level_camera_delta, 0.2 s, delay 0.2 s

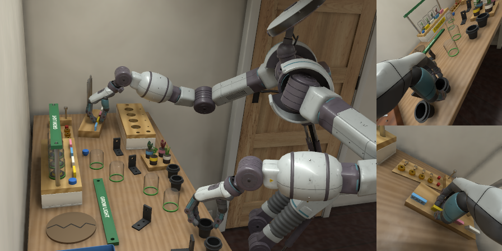R -378 813 1888, 0 100 -1, -100 0 -7, 14, tips 22 41 153, 33 76 154, 9 75 155. L 135 813 1113, 0 100 0, 97 0 -26, 43, tips 21 -26 154, 34 -90 155, 9 -89 155. Base. Camera 1732, 4 39 92, 100 -9 0

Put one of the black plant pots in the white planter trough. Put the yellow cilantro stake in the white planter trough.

R500502500500500500486t500507500i500493500m500492500 L500501500500500500484t501490498i499506499m500503499 B500500500
